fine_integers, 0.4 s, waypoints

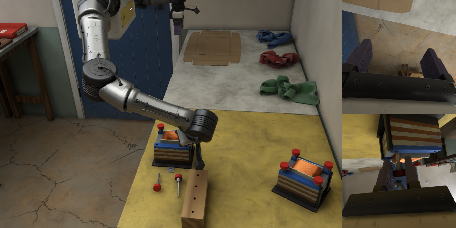R 392 -541 119, -32 59 -74, -88 -47 1, 23. L 262 364 179, 0 0 -100, 0 -100 0, 94. Base. Camera 488 -1437 793, -13 83 -54, 99 13 -4
39154,-54113,11850,-22512,13531,8842,2285,26246,36415,17875,31412,7,-16,9400,0,0,0

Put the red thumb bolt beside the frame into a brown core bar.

39163,-54090,10771,-22499,13521,8836,0,26244,36428,17881,31412,7,-16,9400,-2,1,1
